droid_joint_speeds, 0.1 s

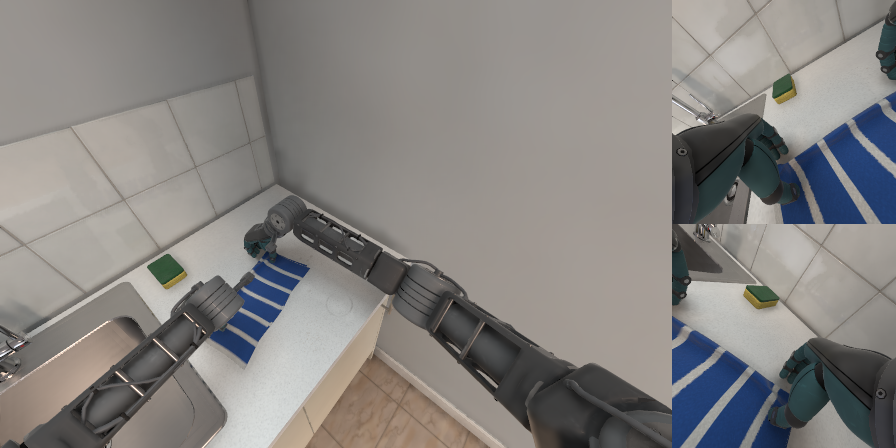R joints 55 22 -40 57 50 -61 -10, 736 -205 933, 0 0 -100, 90 44 0, 46, tips 15 16 124, 21 77 126, 4 77 125, -12 78 122. L joints 81 6 -99 70 47 -81 98, 637 -7 933, 0 1 -100, -90 -44 -1, 45, tips 15 -17 124, 21 -77 125, 4 -77 125, -13 -77 121. Torso joints 385. Base. Camera 222 -53 1553, 54 -46 -70, -65 -76 0

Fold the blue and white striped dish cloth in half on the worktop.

[0.00, 0.00, 0.00, 0.00, 0.00, 0.00, 0.00, 0.53, 0.000, 0.000, 0.000, 0.000, 0.000, 0.000, 0.000, 0.000, 0.000, 0.000, 0.000, 0.000, 0.00, 0.00, 0.00, 0.00, 0.00, 0.00, 0.00, 0.53, 0.000, 0.000, 0.000, 0.000, 0.000, 0.000, 0.000, 0.000, 0.000, 0.000, 0.000, 0.000, 0.000, 0.000, 0.000, 0.00]
